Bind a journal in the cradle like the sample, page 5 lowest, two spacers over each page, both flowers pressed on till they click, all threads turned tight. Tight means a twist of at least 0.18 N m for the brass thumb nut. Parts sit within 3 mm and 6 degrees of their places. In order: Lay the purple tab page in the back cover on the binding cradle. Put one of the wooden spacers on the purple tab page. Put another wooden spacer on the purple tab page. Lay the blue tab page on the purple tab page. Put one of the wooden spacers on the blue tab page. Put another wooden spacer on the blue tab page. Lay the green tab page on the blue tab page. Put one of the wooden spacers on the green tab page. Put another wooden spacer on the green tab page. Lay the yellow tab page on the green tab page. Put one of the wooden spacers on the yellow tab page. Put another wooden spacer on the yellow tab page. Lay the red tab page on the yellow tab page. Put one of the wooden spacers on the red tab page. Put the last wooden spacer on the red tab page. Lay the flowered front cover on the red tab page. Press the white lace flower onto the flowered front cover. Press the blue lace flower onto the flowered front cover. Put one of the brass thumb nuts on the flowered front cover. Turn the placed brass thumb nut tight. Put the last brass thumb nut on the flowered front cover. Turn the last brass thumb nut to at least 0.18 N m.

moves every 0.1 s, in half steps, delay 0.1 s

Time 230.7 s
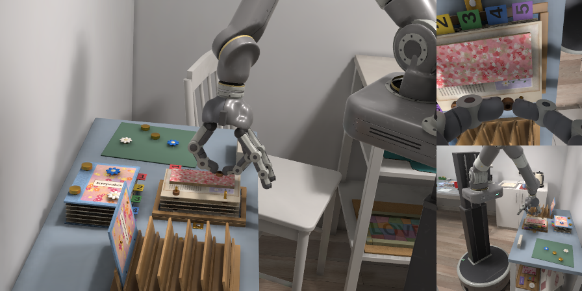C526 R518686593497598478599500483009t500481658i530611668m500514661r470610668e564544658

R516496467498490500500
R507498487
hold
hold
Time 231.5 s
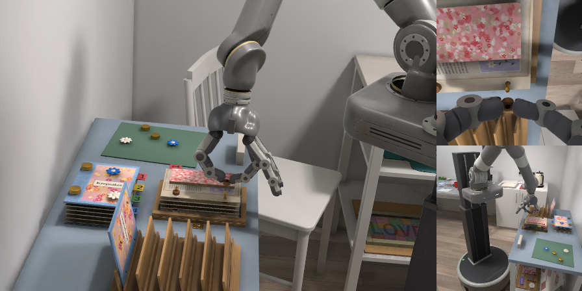C526 R520689589498597477599499487009t500481658i530611668m500514661r470610668e560546656

R500526500
R500526500
R500526500m500498499
R500516502t500501500m500499500
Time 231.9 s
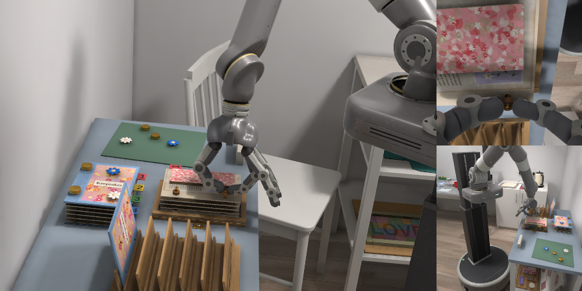C526 R520695589498597477599499487009t500481658i530611668m500514661r470610668e556549654

Rt500499500m500501500
Rt500497500m500502500
Rt500496500m500504500
Rt500495500i500506496m500508500r500506496
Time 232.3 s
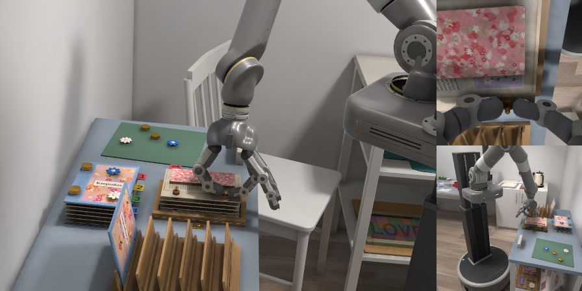C526 R520695589498597477599499487013t500480658i530611668m500515661r470610668e556549654

Ri500510493r500510493
Ri500511492r500510493
Rt500499500i500508493m500501500r500509494
Ri500505496r500506495
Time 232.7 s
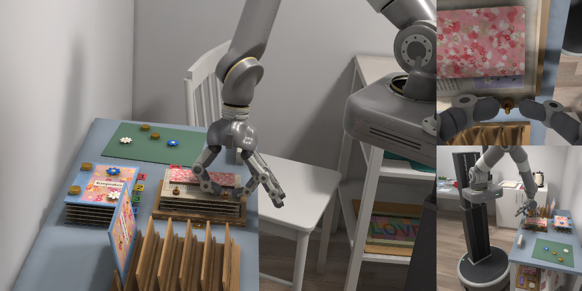C526 R520695589498597477599499487022t500476658i530621660m500522661r470619661e556549654

Ri500502498
Ri500505496r500502498
hold
Ri500503497
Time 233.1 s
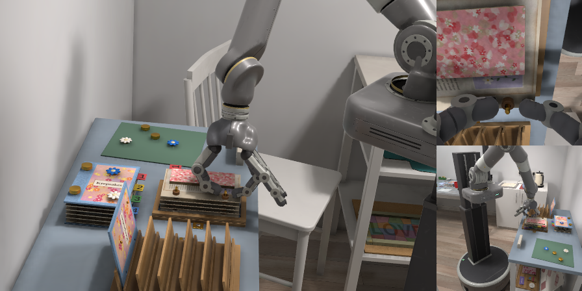C526 R520695589498597478599499487022t500476658i530624658m500521661r470624657e556549654

hold
R500498500
R500484500
R500468500502500498500
R498456500508496492500
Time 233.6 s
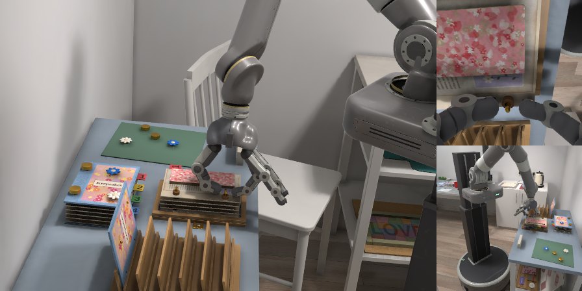C526 R520694589498597478599499487022t500476658i530625657m500521661r470624657e557549654

R496454499512492482500
R497464497513492480500
R499478496510494484500
R501490496504496491500
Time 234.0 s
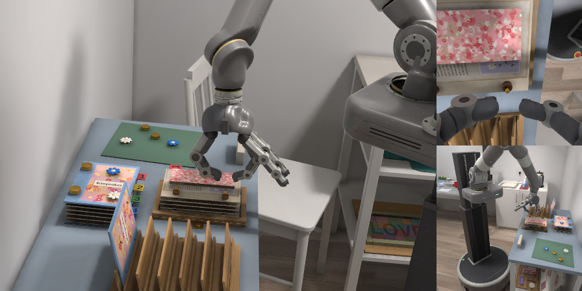C526 R520684589510599486599489492022t500476658i530625656m500521661r470624657e557547653

hold
hold
hold
Rm500501500
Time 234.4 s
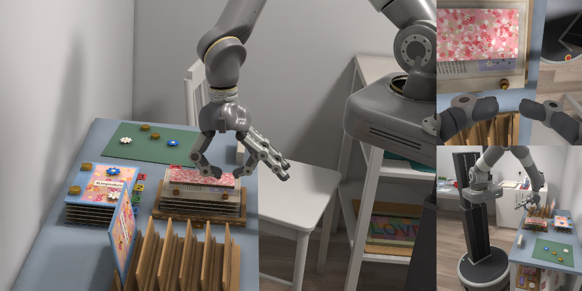C526 R520684589513598487599486493022t500476658i530625656m500521661r470624657e557547653

Rt500493508m500508507
Rt500474518m500529517
Rt500448520m500547519
Rt500445512m500554511
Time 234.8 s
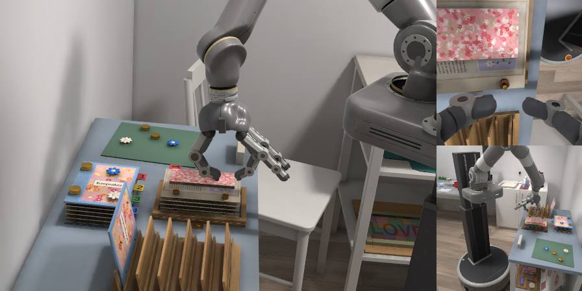C526 R520684589513598487599486493052t500463670i530625656m500538673r470624657e557547653

Rt500454501m500538502
Rm500525497
Rt500487497
hold
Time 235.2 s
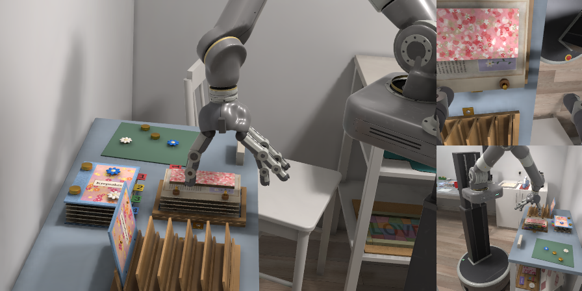C526 R520684589513598487599486493152t500411677i530625656m500587679r470624657e557547653

R500494500t500503499m500496499
R500474500t500511500m500488500
R500454500502504500500
R497448497503516497500t500510499m500489499e523474499
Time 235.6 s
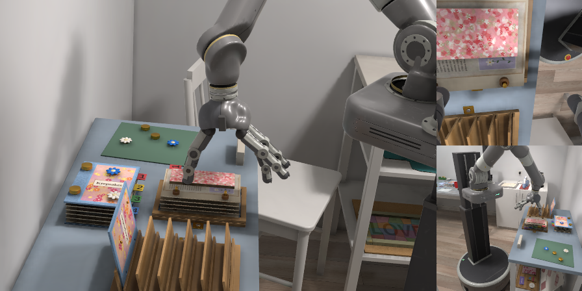C526 R520680589512598487599487492142t500416677i530625656m500581678r470624657e560544653

R492454490503528495500t500508499m500489499e516480493
R486466489506540493500t500507500m500489500
R483474484508550492500t500507500m500487500
R482480482510560490500t500507500m500487500
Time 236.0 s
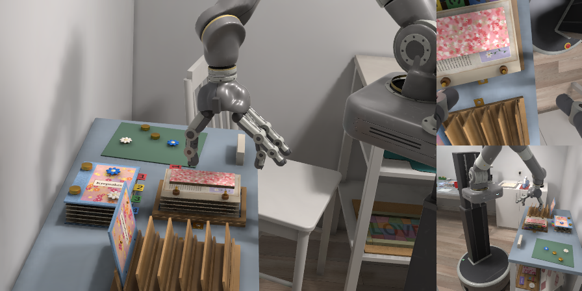C526 R518670587513598488593483467120t500425676i530625656m500568678r470624657e562540649

R478484479510570490500t500507500m500488500
R476490478510574490500t500508499m500488500
R476492478511574488500t500508499m500487500
R476494478511574488500t500509499m500488500
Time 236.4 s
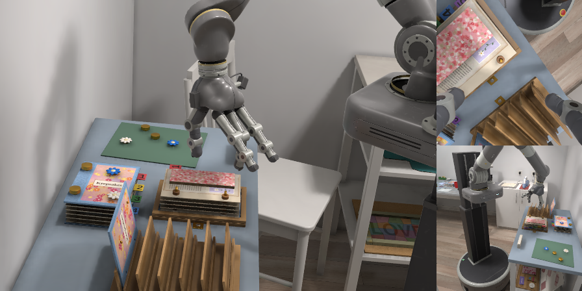C526 R513667582515598488560482422097t500433676i530625656m500553678r470624657e560538640

R476494478511574488500t500509500m500488500
R476494478510574490500t500510500m500488500
R476496478510574490500t500510500m500488500
R476496478511574488500t500510500m500488500
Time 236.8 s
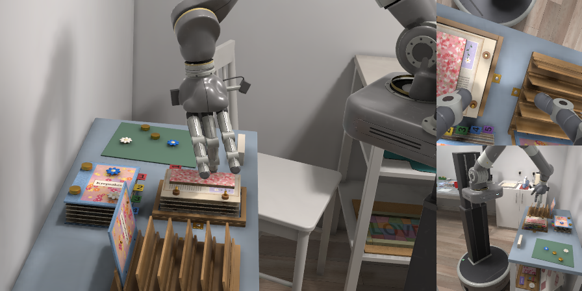C526 R507666577517598487506486401073t500443676i530625656m500539678r470624657e557537632

R476496478511574488500t500512500m500488500
R478496477512574490500t500512500m500489500
R478494477513574488500t500512500m500495500
R476494478513574488500t500512500m500496500
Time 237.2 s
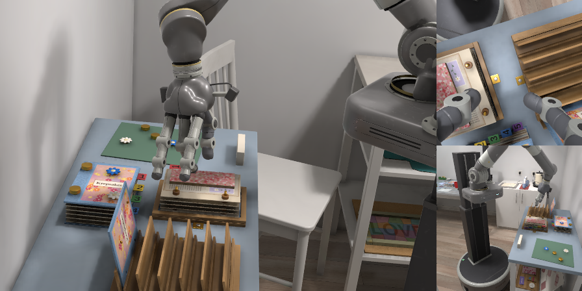C526 R502665572518597486449497414047t500455676i530625656m500525678r470624657e555538624

R476496480515574489500t500512500
R476496478515572489500t500512500
R477494476515572487500t500512500
R477494476515574487500t500501500i500499501m500496499r500500501
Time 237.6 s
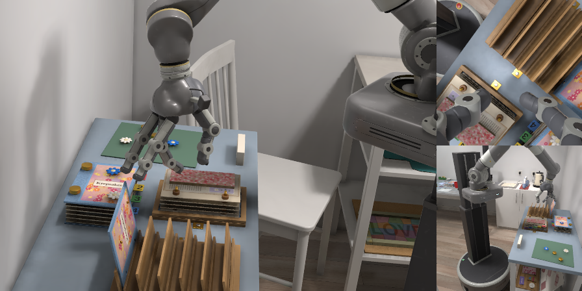C526 R497664567520597487411512456032t500468676i530625656m500523678r470624657e552539615

R476496478515574489500t500502499i500493506m500492498r500495505
R478496479515572489500t500501500i500500501m500499500r500501500
R478496479515572487500t500505499i500498501m500498499r500498501
R476496478515574487500t500502500i500503497m500504501r500502498
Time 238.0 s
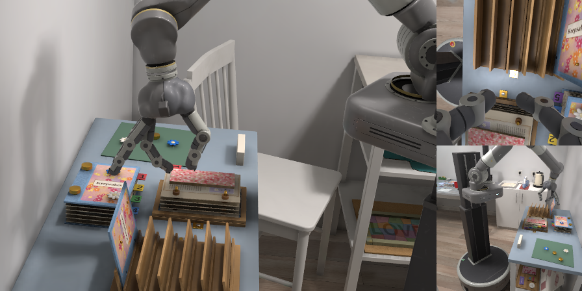C526 R492663563521597486403522506024t500471675i530621660m500518677r470622659e551541609

R476496478515574487500m500501500
R478494479515574489500t500502499i500498502m500496499r500502498
R478494479515574489500t500499500i500501499m500501500r500504496
R478496479515572487500t500503499i500498502m500497499r500502498
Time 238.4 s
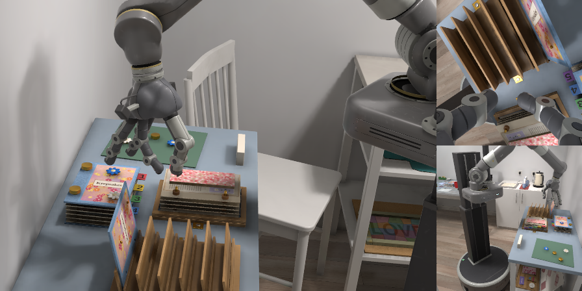C526 R486662557523596485430527566021t500474675i530623658m500519677r470620661e548545599

R476496478517572487500t500503500i500494505m500497499r500499501
R475496476519572488500i500492506m500496499r500496503e490520471
R477494476519572488500i500492506r500495504e490522471
R478496479519572486500t500499501i500506495m500506502r500506495
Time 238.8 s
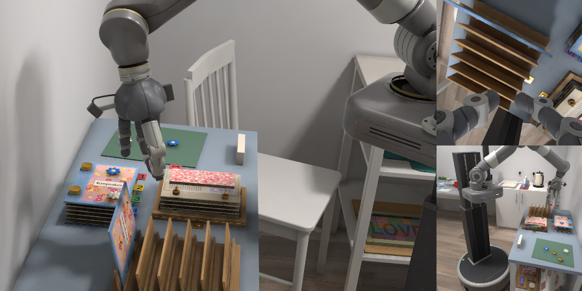C526 R481661552524596485480520596016t500476675i530617663m500516676r470617664e546549592

R478496479519572486500i500508494r500509493
R477496476519572488500i500508494r500507494
R476496478519572488500i500504497r500504496
R476494478518572485500
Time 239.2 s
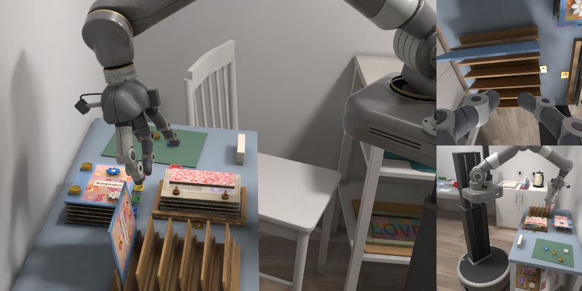C526 R476660547526595485537505593023t500475676i530624658m500522678r470623658e544556584

R476496478518574485500
R476496478519572486500
R478496479519572486500
R478498479519572486500
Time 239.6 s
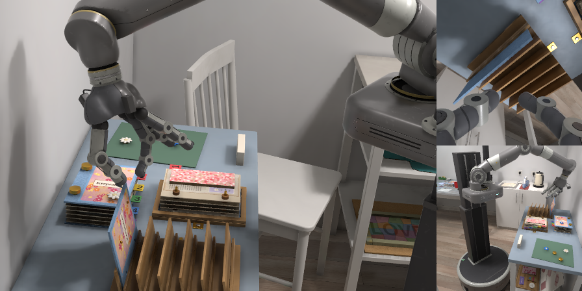C526 R470659542528595484581486558023t500475676i530625657m500522678r470625657e541564578

R478500481519568488500
R482504482514556491500
R487510487510544492500
R491522494508530493500
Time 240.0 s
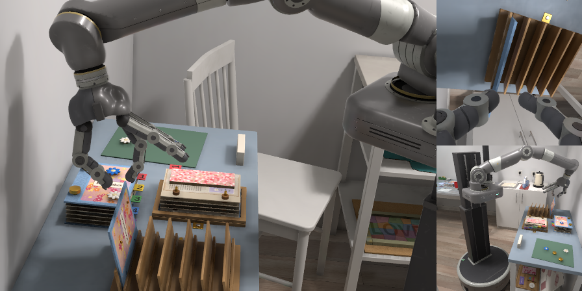C526 R466659538529594483595474516023t500475676i530625657m500522678r470625657e539571575

R493530496505516497500
R497522497502508500500
hold
R502498500
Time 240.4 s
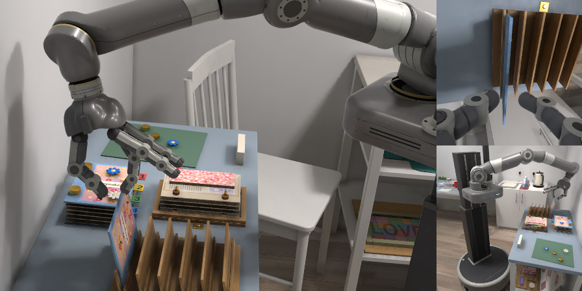C526 R464664537529594482596471498023t500475676i530625657m500522678r470625657e538576574

hold
R500502500
R504512501
R506526501
